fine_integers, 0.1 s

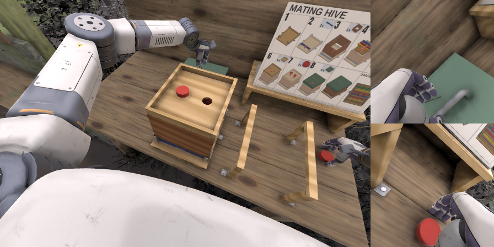R 494 -463 25, 0 0 -100, 100 -9 0, 66, tips 15 6 125, 21 87 126, 4 87 125, -12 87 122, -28 89 109. L 763 152 133, 5 -1 -100, -96 27 -5, 35, tips 15 -22 124, 21 -72 126, 4 -72 125, -13 -73 122, -28 -75 109. Base. Head 19 57. Camera 116 22 571, 52 17 -84, 32 -95 0
49403,-46327,2458,-23207,-21156,56,6601,1497,628,12455,2134,8735,12575,385,8725,12541,-1226,8747,12175,-2766,8939,10916,76324,15223,13265,-18693,24790,-615,3547,1524,-2173,12442,2098,-7205,12583,398,-7234,12522,-1276,-7275,12180,-2788,-7507,10909,0,0,0,3250,9925

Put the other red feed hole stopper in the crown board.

49402,-46322,2503,-23211,-21152,56,5787,1497,1020,12455,2134,8441,12575,385,8238,12540,-1226,8260,12174,-2772,8571,10907,76324,15222,13261,-18693,24790,-615,3562,1536,-2156,12444,2095,-7210,12581,401,-7239,12518,-1241,-7267,12176,-2789,-7522,10909,4,12,-1,3252,9925
